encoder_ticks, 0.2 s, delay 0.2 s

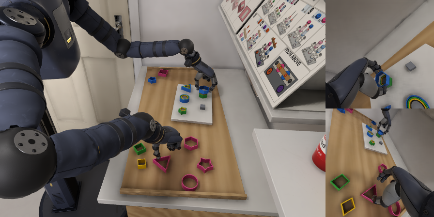R joints 57 73 -97 120 39 -29 32, 409 -245 72, 0 1 -100, 79 62 0, 48, tips 15 16 125, 24 78 126, 7 78 126, -10 40 66, -21 40 59. L joints 36 12 -30 75 21 -65 10, 651 121 71, -1 0 -100, -96 28 1, 41, tips 15 -18 124, 24 -74 125, 7 -74 125, -11 -43 56, -22 -42 51. Torso joints 757. Base. Camera 336 -756 660, 10 78 -62, 99 -13 0
2701,2881,947,3418,2494,1719,2416,48,15,16,125,24,78,126,7,78,126,-10,40,66,-21,40,59,2455,2190,1705,2896,2288,1310,2158,41,15,-18,124,24,-74,125,7,-74,125,-11,-43,56,-22,-42,51,757,0,0,2048

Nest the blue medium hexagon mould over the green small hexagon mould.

2692,2884,943,3406,2489,1734,2412,48,15,16,125,24,79,126,7,78,126,-10,40,65,-21,40,59,2454,2191,1706,2897,2288,1312,2157,26,16,-29,122,23,-68,124,6,-68,123,-11,-43,55,-21,-41,52,757,0,0,2048
